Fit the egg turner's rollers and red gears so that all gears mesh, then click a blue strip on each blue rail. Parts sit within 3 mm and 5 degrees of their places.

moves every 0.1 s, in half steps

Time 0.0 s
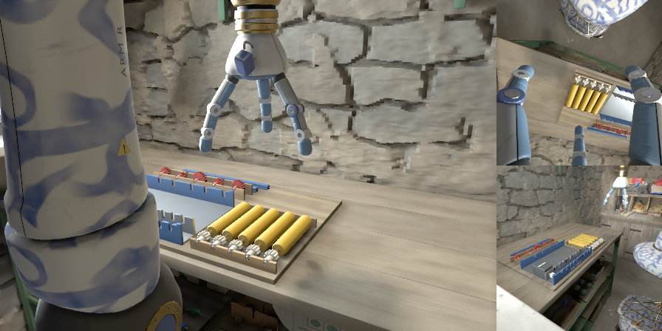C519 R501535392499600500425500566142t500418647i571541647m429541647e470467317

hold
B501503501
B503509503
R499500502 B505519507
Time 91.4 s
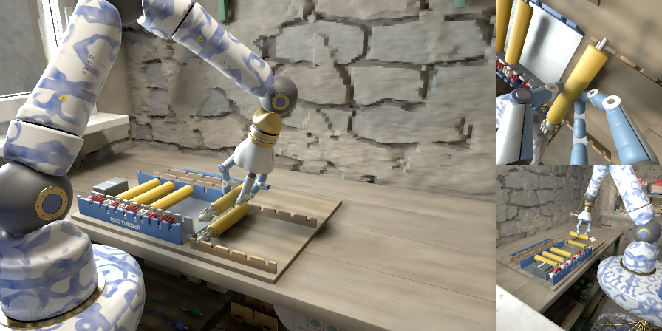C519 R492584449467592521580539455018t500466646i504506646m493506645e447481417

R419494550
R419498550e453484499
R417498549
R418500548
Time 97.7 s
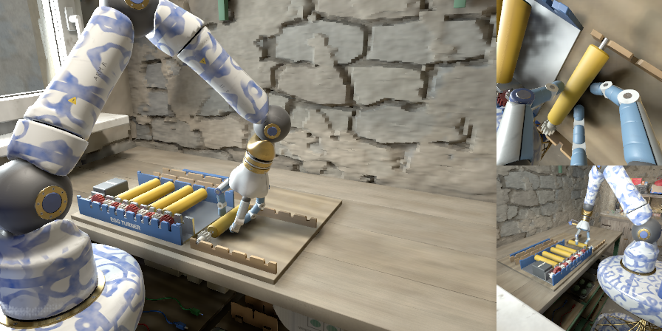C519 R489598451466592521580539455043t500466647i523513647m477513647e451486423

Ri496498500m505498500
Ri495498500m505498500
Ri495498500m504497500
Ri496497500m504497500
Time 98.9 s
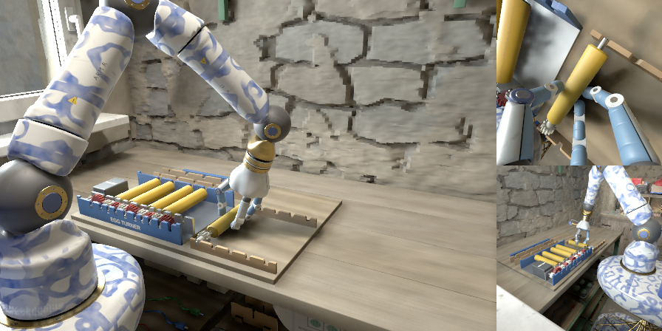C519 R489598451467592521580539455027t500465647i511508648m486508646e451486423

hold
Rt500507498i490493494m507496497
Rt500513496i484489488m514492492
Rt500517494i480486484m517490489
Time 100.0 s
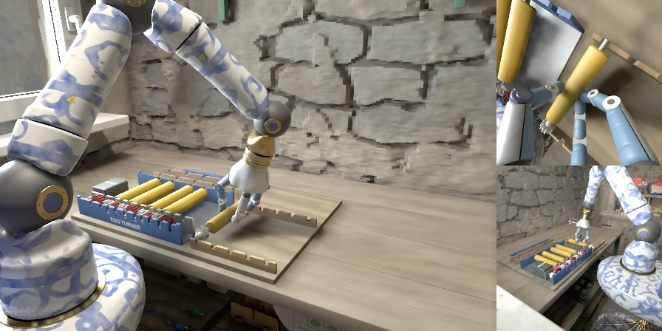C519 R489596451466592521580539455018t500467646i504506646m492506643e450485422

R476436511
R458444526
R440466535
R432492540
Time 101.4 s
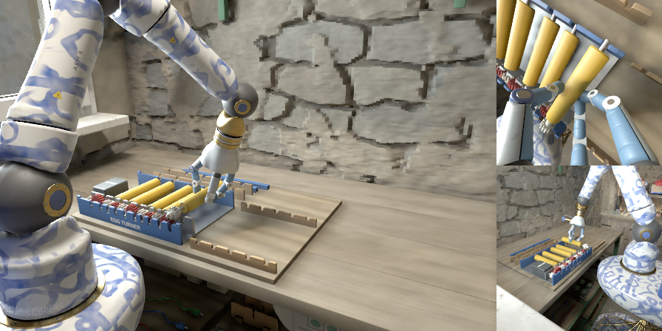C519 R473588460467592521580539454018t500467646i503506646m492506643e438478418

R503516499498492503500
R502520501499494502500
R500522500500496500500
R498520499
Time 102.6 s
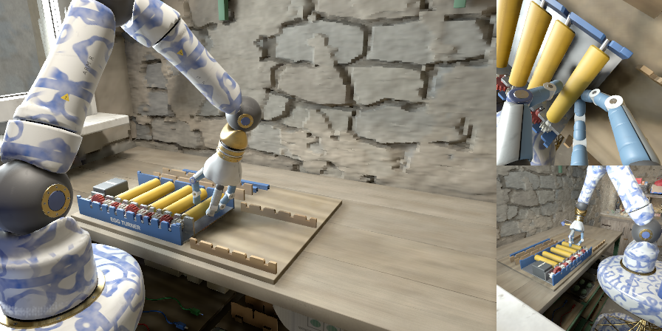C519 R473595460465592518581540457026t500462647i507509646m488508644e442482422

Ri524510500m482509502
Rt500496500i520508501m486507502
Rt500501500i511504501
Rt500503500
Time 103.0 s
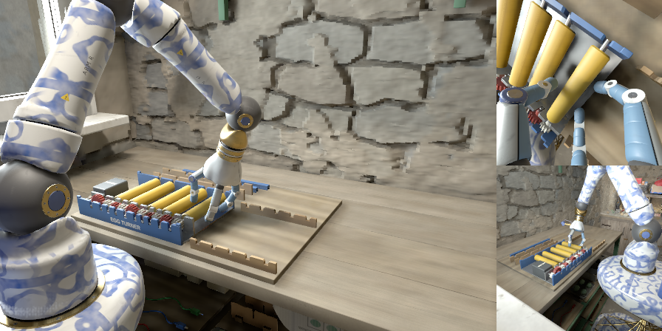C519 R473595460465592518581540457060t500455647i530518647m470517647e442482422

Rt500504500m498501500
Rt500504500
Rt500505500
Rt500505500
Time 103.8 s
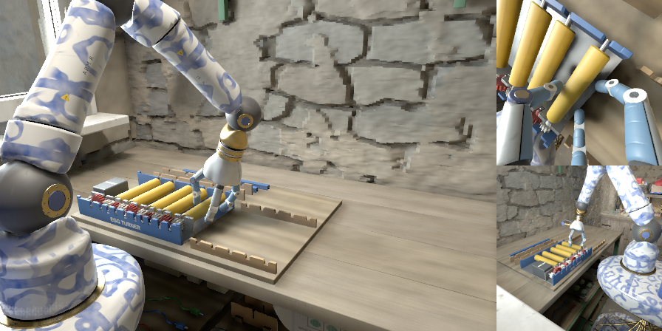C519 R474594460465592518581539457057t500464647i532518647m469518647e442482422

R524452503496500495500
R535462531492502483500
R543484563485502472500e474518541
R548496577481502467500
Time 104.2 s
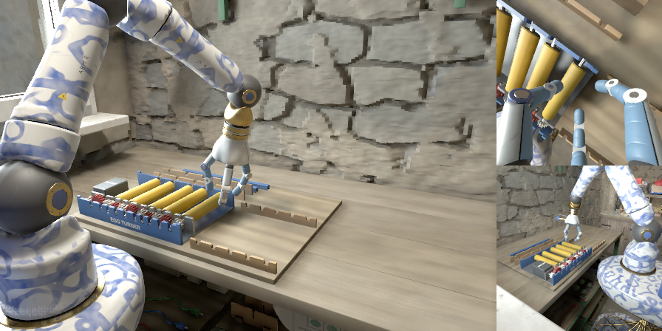C519 R482588469479597510586523454057t500464647i532518647m469518647e438482425

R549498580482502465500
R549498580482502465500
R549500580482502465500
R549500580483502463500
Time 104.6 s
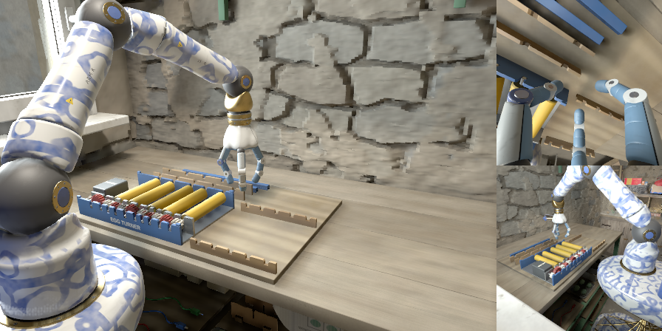C519 R494587486504600496587494451057t500464647i532518647m469518647e433492439

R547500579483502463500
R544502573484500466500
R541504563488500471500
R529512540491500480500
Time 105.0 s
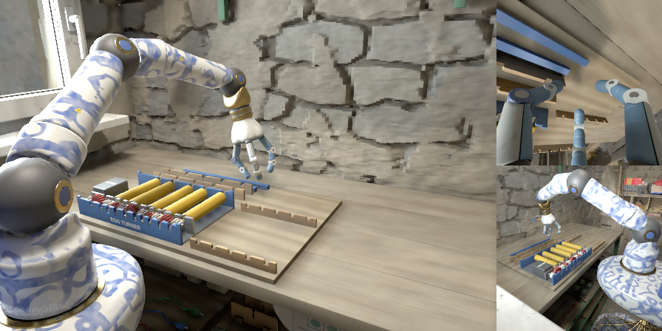C519 R503588500526595484583470453057t500464647i532518647m469518647e432508452

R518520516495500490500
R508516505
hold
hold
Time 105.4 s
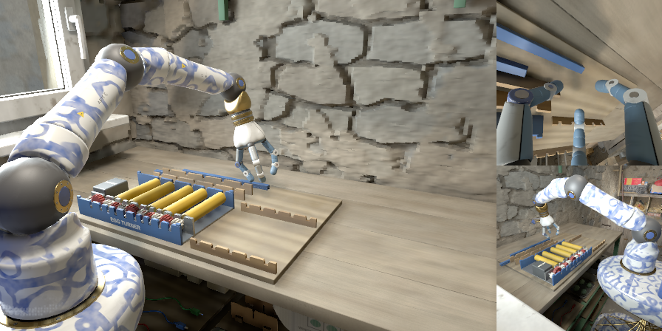C519 R505590501529594483582466453057t500464647i532518647m469518647e433513454

hold
hold
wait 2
R478496509
R452492520
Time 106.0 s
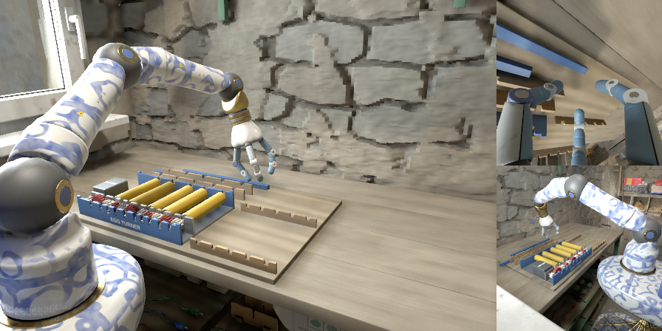C519 R503590502529594483582467453057t500464647i532518647m469518647e432512454

R435490528501500498500
R434492527
R457504516
R482514505
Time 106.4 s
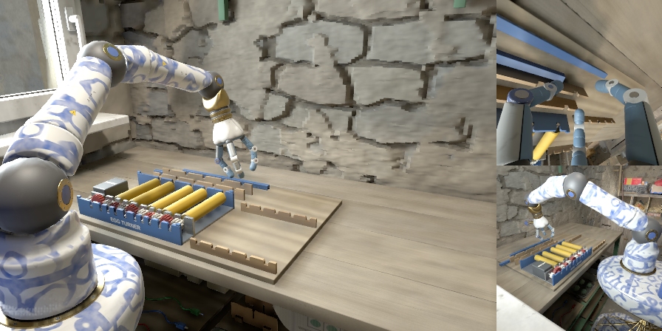C519 R491589507530594484582466453057t500464647i532518647m469518647e424511455

R496512502
hold
hold
hold
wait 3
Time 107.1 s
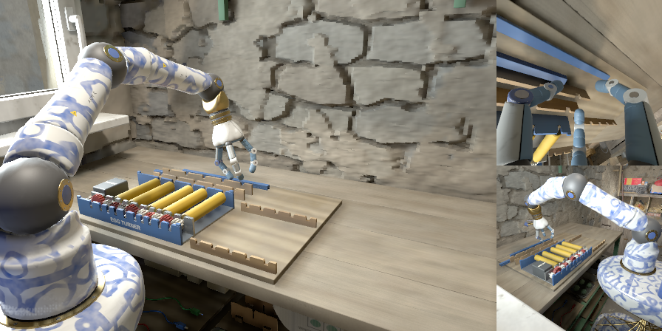C519 R490591507529594484582466453057t500464647i532518647m469518647e424512455

R499508497502500501500
R499518497
R498516499
R501512498499500502500
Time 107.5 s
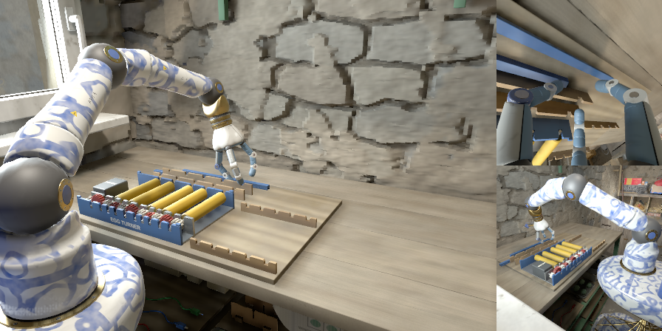C519 R490594507529594484582467453057t500464647i532518647m469518647e424512455

R520506487
R545502474
R564502462t500499500e527498495
R575502455
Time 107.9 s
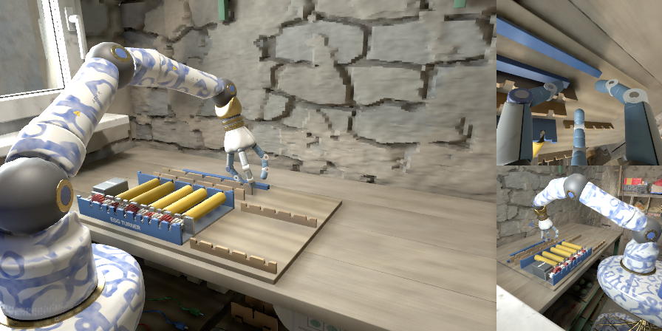C519 R500594501528595484582468453057t500464646i532518647m469518647e428512454

R579502450
R581502450
R580500451
R580500451
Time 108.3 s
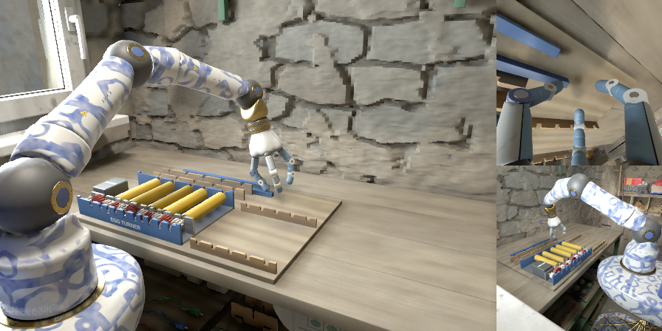C519 R518594490528595484582468453057t500464646i532518647m469518647e438511452

R580502451t500499501
R577502452
R573502456
R565502460
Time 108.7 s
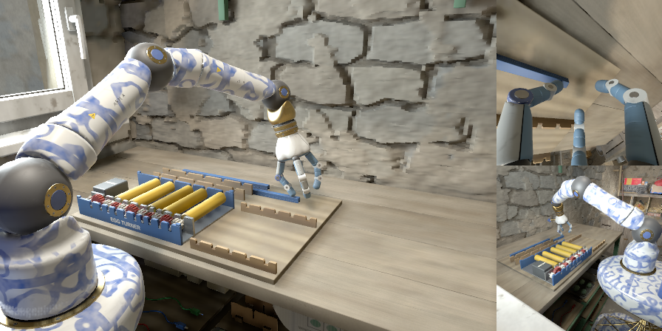C519 R534594481528595484582468453057t500464647i532518647m469518647e449512449

R547502470
R531502481
R515502491
hold
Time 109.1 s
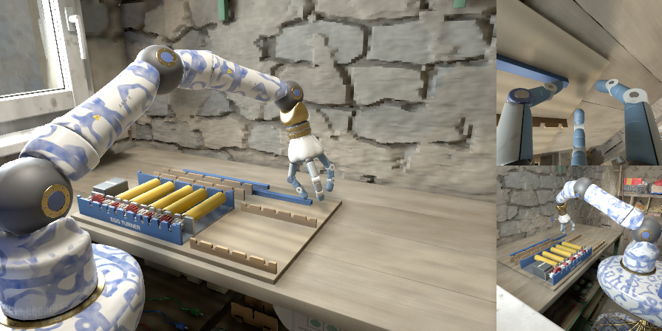C519 R540594477528595484582468453057t500463647i532518647m469518647e455514447

hold
hold
R489486507499494502500
R477472514496482507500t500503500i497499500m502498500
R463478522493462512500t500510500i492496500m507496500
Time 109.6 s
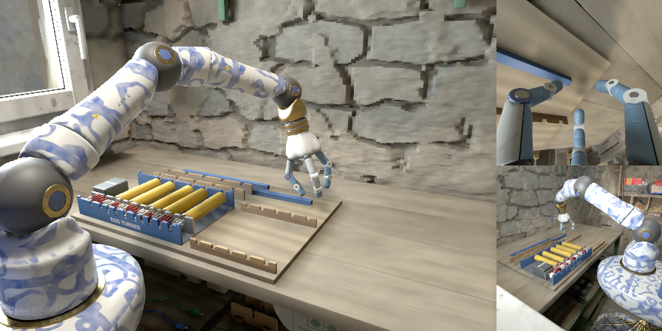C519 R537591479527595485586469459056t500464647i531518647m469518647e453512446

R456492529491446518500t500503499i498499499m502499499
R449498532492438521500t500507497i491495497m509495497
R449498532493436522500t500505500i497498500m503498500
R448500531496436521500t500503501
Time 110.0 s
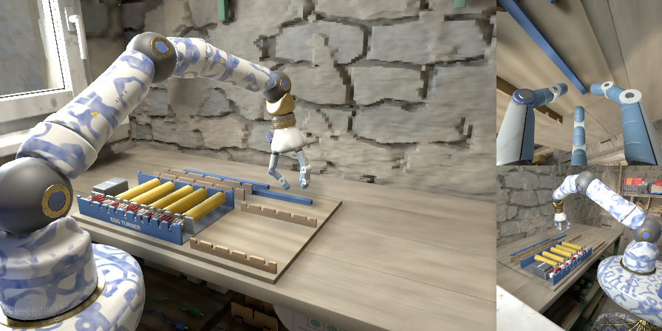C519 R526590485519598490598481503039t500473645i523514645m476514645e452507444

R449500532497434519500t500502501i498499501m501499501
R449500532498434518500t500503499i496498499m504498499e496490495
R450500530500434519500t500509497i489493496m511494496
R448500531501434517500t500501500i500499500m501500500
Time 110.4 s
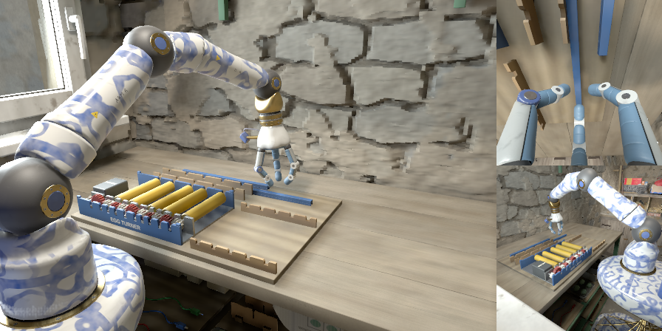C519 R515590493509599495586495551029t500477645i519511645m480511645e452505442

R450500530502436515500t500504499i495497499m505497499
R454502528503442514500t500496501i505503502m496502502
R462508523505450510500t500497501
R477516514505468508500m496502502
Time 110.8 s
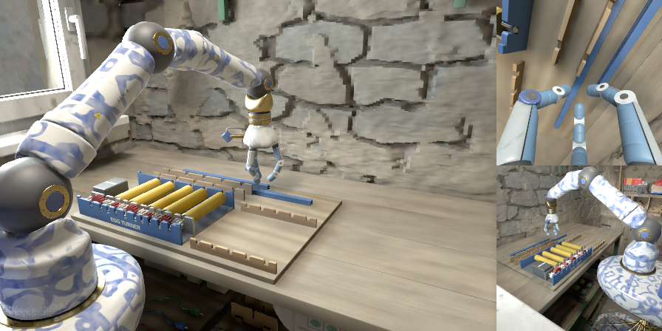C519 R505591498501600500559500581028t500477645i519511645m481511645e452503441

R490522505502486504500
R499516502
hold
R500500500
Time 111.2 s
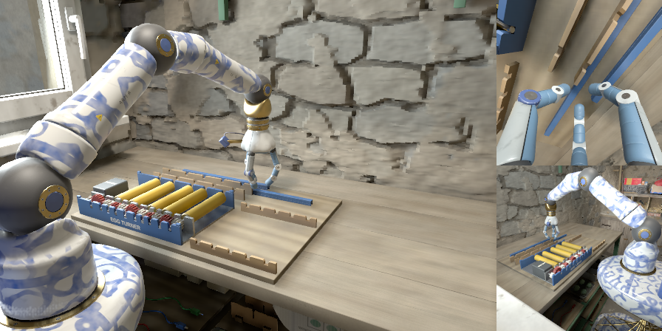C519 R503594500499600501550499586034t500475646i522512646m478512647e453504441

hold
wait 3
R500514500
R501526498
R503526499
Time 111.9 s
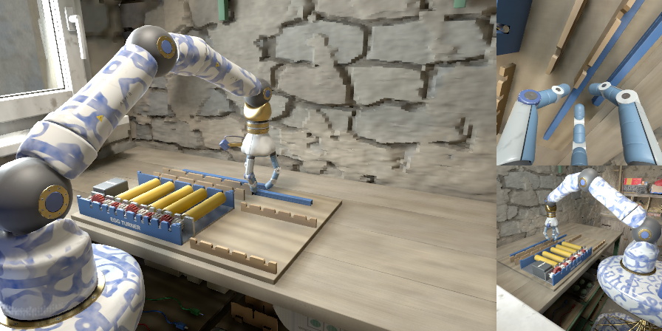C519 R503596500499600501550500586034t500475646i522512646m478512647e453505442

R500518500498502499500
R500510500
R500504500500500500500
hold
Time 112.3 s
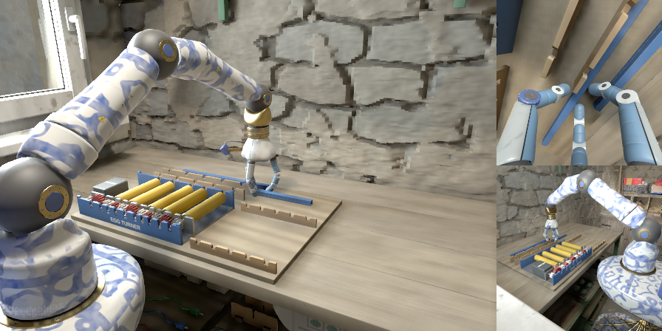C519 R503600499499600500551500586034t500475646i522512646m478512647e454506443

Rt500502500i498499500m503498500
Rt500508500i493496500m508496500
Rt500504500i497499500m503499499
Rt500505498i494497498m507496497
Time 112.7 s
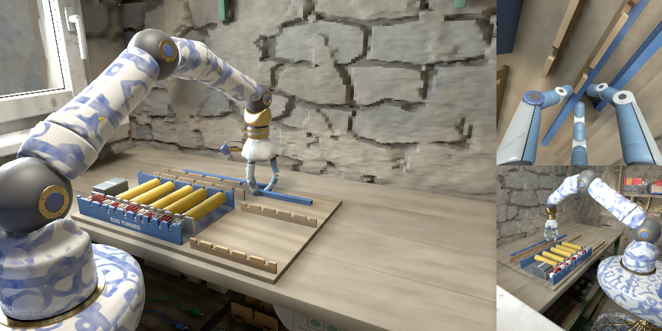C519 R503600499499600501551500586024t500481646i518510646m483510647e454506443

Rt500501500i499499500m502498500
Rt500503501i497498501m502498501
Rt500498501m497501501
Ri496498500
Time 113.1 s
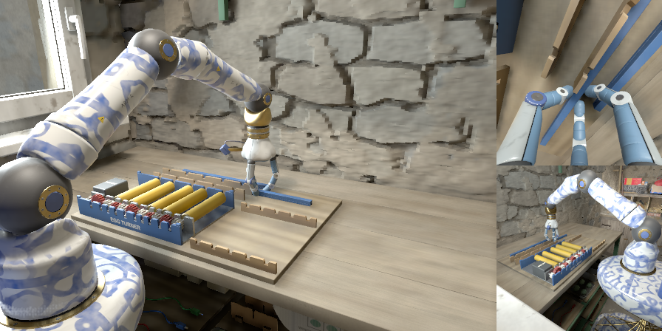C519 R503600499499600501551500586020t500482647i516509647m485509647e454506443

Rt500505498i495497497m506496497
Rt500512495i489493493m515492493
Rt500517492i484490489m520489489
Rm515490491
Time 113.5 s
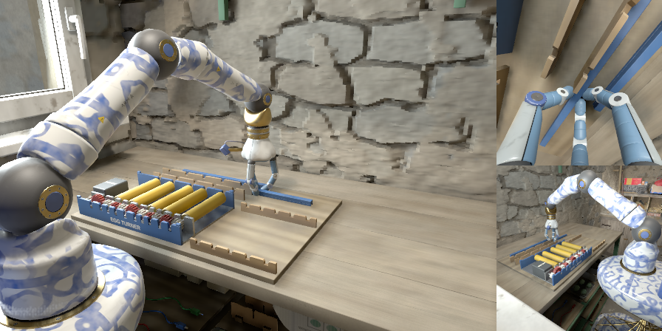C519 R503600499499600501551500586010t500483646i509508644m492507644e454506443

hold
Ri490491493
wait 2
R500472500
R497444501
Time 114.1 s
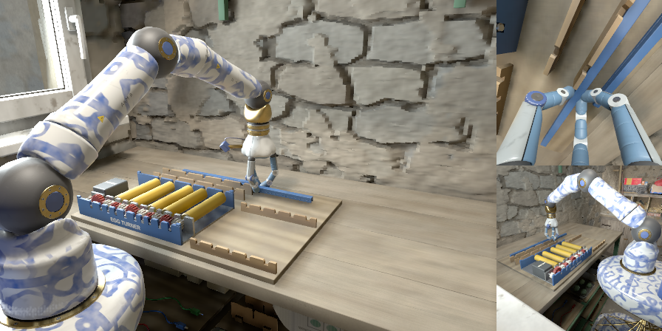C519 R503596500499600501551500586009t500483646i507508643m494507643e453505442

R481432497
R461434499497500501500
R429456500496500502500
R403484500495500504500
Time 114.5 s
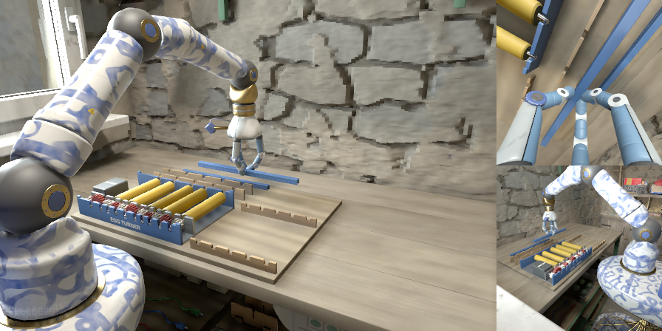C519 R491585499498600499551501586009t500483646i507508643m494507643e447497439

R393494501
R394496500496502502500
R394496500495502504500
R394496500494500506500
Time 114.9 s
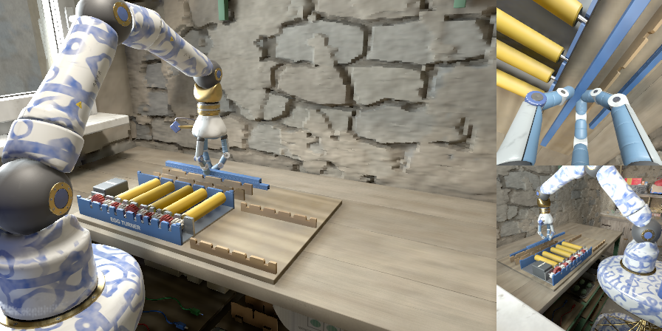C519 R467584499497600496551505586009t500483646i507508643m494507643e435490436

R403496500495500504500
R417498500496500502500
R445506501496500502500
R471512501e484504507
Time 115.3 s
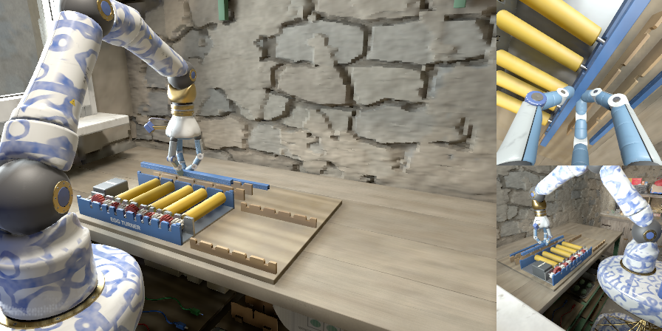C519 R453584499495600494551508585009t500483646i507508643m494507643e428487435

R488508500
hold
R500500500
hold
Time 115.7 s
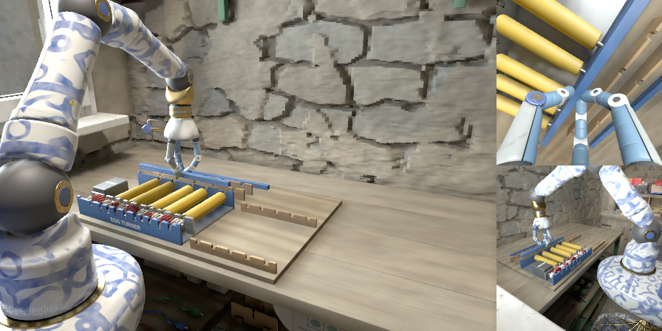C519 R451585499495600493551508585009t500483646i507508643m494507643e426488435

hold
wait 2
R502512501498500499500
R501524503497500498500
R501522503
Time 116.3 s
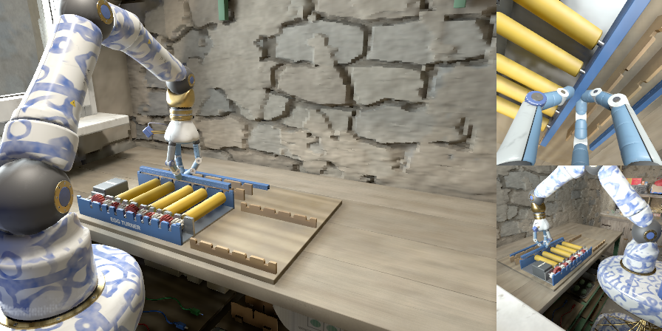C519 R451588499495600492551509585009t500483646i507508643m494507643e426489437

R500510500
R499504497
R498504496
R498504496
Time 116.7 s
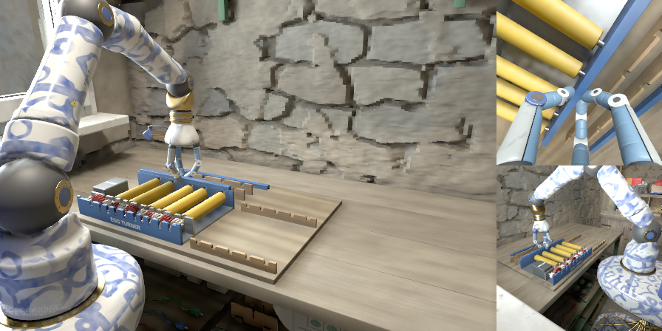C519 R451589499496600492551509585009t500484645i507508643m494508643e426489437

R498504496
R498506499
R500504500
hold
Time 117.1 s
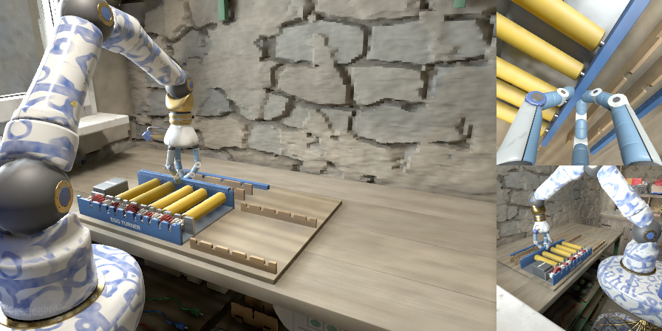C519 R451590499496600492551509585008t500484646i507508643m494508643e426490437

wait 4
R500512500t500521489i484486487m517486486
R500520500t500523487i481485484m520484483
R500524500t500524487i481485484m520484483
R500528500t500524486i481485484
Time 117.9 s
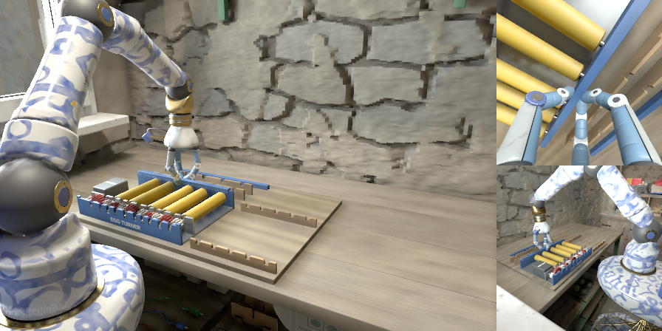C519 R451591499496600492551509585007t500484646i506507642m495507642e426490438

hold
Rt500518491i486489490m515488489
R502508501t500506497i495497497m505496497
R500498500t500499500i500501501m500501501
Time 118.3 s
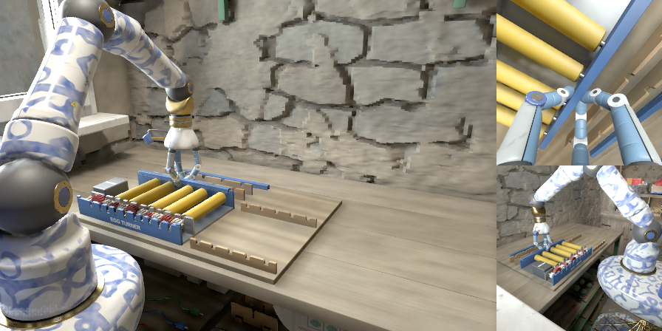C519 R451592499496600492551509585006t500483646i505506641m495506642e426490438

R500494500t500499500i501501501m499501501
R500494500t500499500i501501500m499501500
Rt500499499i501501499m498501499
R500496500t500498499i502501499
